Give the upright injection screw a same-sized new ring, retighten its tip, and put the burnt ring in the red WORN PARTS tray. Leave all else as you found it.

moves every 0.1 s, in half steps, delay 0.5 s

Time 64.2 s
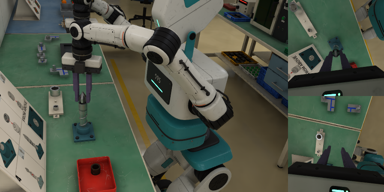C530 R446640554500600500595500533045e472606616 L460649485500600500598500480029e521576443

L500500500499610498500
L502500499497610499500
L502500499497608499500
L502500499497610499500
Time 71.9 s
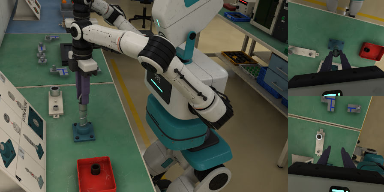C530 R446640554500600500595500533045e472606617 L459650485499600500533500406029e518580438

L499500498497610499500
L499500498497610499500
L499500498497608499500
L499500498497608499500e490516497
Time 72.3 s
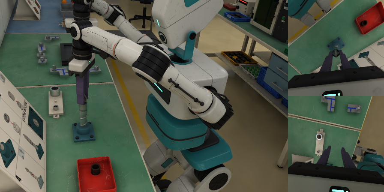C530 R446640554500600500595500533045e472606617 L459650485499600500462500407029e515585434

L499500498497610499500
L499500498497610499500
L499500498497610499500
L499500498497602499500
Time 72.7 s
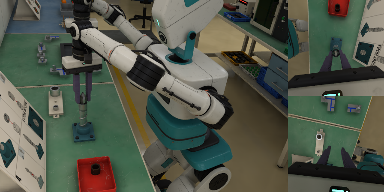C530 R446640554500600500595500533045e472606617 L460650485500600500406500466029e512591432

L499500498499582498500
L499500498499562498500
L497500499498548501500
L497500499498538501500
